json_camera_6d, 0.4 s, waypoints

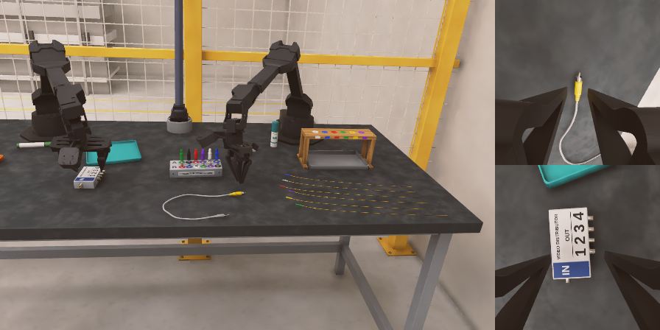R -452 11 1123, -7 73 68, 100 1 9, 66. L -25 38 1119, 2 97 23, 33 22 -92, 25. Camera 553, 5 -91 -42
{"right": {"position": [-0.452, 0.011, 1.123], "rotation": [-0.057, -0.679, 0.732, 0.996, 0.009, 0.086], "gripper": 0.066}, "left": {"position": [-0.025, 0.038, 1.119], "rotation": [0.944, -0.092, 0.316, 0.328, 0.216, -0.920], "gripper": 0.025}}

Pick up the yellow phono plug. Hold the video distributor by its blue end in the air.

{"right": {"position": [-0.452, 0.011, 1.123], "rotation": [-0.056, -0.680, 0.731, 0.996, 0.009, 0.085], "gripper": 0.066}, "left": {"position": [-0.029, 0.041, 1.117], "rotation": [0.947, -0.089, 0.309, 0.322, 0.211, -0.923], "gripper": 0.025}}
